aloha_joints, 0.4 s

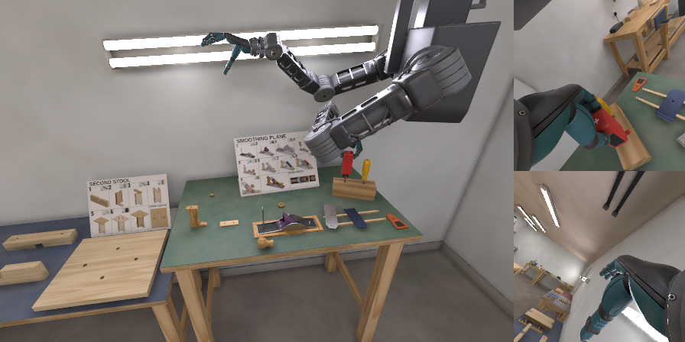R joints 67 -2 -43 78 1 -45 37, 720 127 648, 75 34 -57, 52 24 82, 96, tips 15 -12 123, 21 106 124, 4 106 125, -13 107 122. L joints 54 11 -89 106 92 -90 -84, 200 -63 213, -1 0 -100, 100 3 -1, 36, tips 15 -21 124, 24 -71 125, 6 -72 125, -10 -42 58. Torso joints 597. Base. Camera 285 990 680, 29 -83 -47, -95 -30 -5
[0.942, 0.185, -1.547, 1.846, 1.602, -1.573, -1.458, 0.37, 0.015, -0.021, 0.124, 0.024, -0.071, 0.125, 0.006, -0.072, 0.125, -0.010, -0.042, 0.058, 1.164, -0.041, -0.751, 1.369, 0.018, -0.784, 0.650, 1.00, 0.015, -0.012, 0.123, 0.021, 0.106, 0.124, 0.004, 0.106, 0.125, -0.013, 0.107, 0.122, 0.597, 0.000, 0.000, 0.000]

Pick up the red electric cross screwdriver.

[0.997, 0.177, -1.469, 1.922, 1.683, -1.632, -1.367, 0.22, 0.019, -0.060, 0.109, 0.022, -0.050, 0.119, 0.005, -0.051, 0.117, -0.010, -0.042, 0.057, 1.164, -0.041, -0.751, 1.369, 0.018, -0.784, 0.650, 1.00, 0.015, -0.012, 0.123, 0.021, 0.106, 0.124, 0.004, 0.106, 0.125, -0.013, 0.107, 0.122, 0.597, 0.000, 0.000, 0.000]
